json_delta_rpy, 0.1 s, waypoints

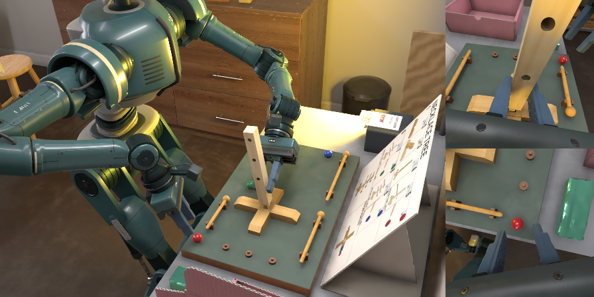R 338 -317 90, 32 13 -94, 41 -91 1, 37. L 457 -165 108, 4 -87 -49, -99 2 -13, 23. Base. Camera 777 -986 853, -37 72 -58, 91 41 -6

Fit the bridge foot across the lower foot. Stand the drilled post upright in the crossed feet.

{"right": {"position": {"x": 0.1, "y": 0.0, "z": 0.1}}, "left": {"position": {"x": -1.3, "y": -0.6, "z": -1.0}, "rotation": {"roll": 0.1, "pitch": 0.1, "yaw": 0.0}, "grip": 0.00}, "base": {"forward": 0.3, "left": -0.5, "turn_left": 0.0}}
